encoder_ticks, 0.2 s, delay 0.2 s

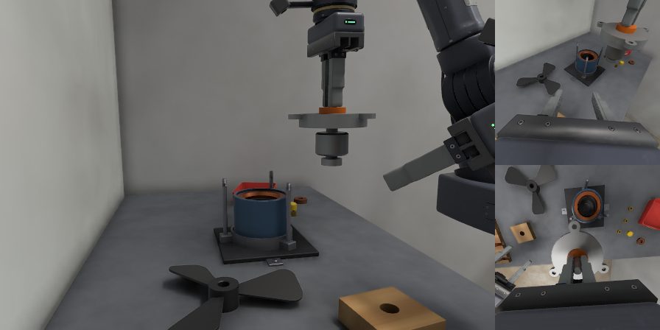R joints -7 13 3 102 -21 70 32, 416 -214 249, -1 1 -100, -24 -97 0, 13. L joints 22 43 41 123 -42 -7 -23, 444 -35 157, 35 -77 -53, -91 -41 0, 56. Torso joints 486. Base. Camera 790 266 235, -42 -90 -15, -91 42 -1
1972,2198,2083,3206,1804,2848,2412,13,2293,2540,2511,3449,1570,1970,1787,56,486,0,0,2048

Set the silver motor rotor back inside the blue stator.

2026,2286,2057,3051,1809,2882,2312,0,2293,2540,2511,3450,1570,1969,1786,56,487,0,0,2048
